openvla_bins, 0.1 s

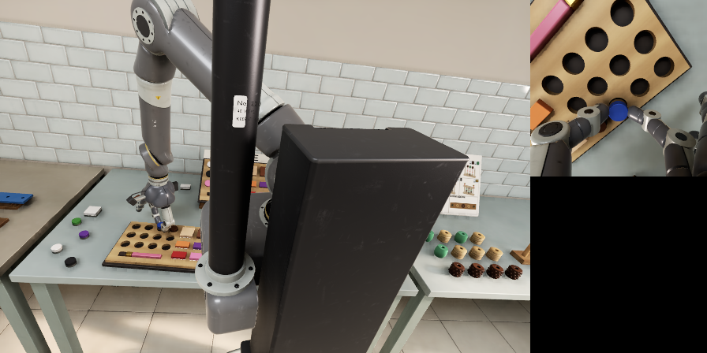R -369 164 953, -15 85 51, -69 -46 55, 24, tips 0 -25 176, 30 111 167, 0 22 178, -30 111 167. Base. Camera 689, 11 -87 -48

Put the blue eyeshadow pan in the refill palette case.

128 128 128 128 128 128 15 128 128 128 128 128 128 128 128 128 128 128 128 128 128 128
